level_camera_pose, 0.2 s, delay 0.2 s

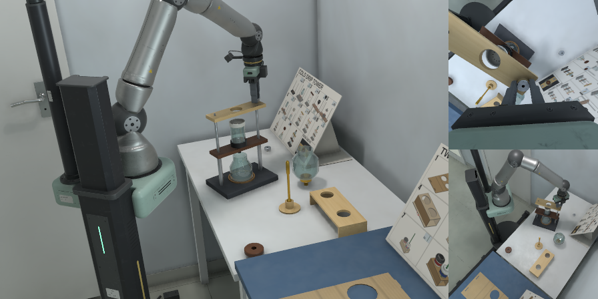R 52 647 1841, 0 100 0, 28 0 96, 26. Base. Camera 954, -4 41 91, 100 9 0
R513662710500600500528500596026 B500500500

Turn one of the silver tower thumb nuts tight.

R513662710500600500594500534000
